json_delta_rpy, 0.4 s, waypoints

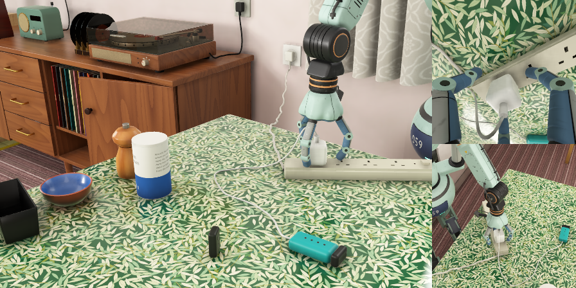R 413 150 51, 3 -1 -100, -21 98 -2, 85, tips 0 -51 147, 44 25 146, -44 25 146. Camera 844 1120 511, -18 -91 -38, -98 21 -3

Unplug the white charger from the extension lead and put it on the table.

{"arm": {"position": {"x": -0.2, "y": 0.1, "z": -8.6}, "rotation": {"roll": 0.0, "pitch": -0.1, "yaw": -0.5}, "thumb": {"thumb_x": 0.0, "thumb_y": -1.4, "thumb_z": -0.2}, "index": {"index_x": 0.3, "index_y": 0.3, "index_z": 0.1}, "middle": {"middle_x": -0.3, "middle_y": 0.3, "middle_z": 0.1}}}
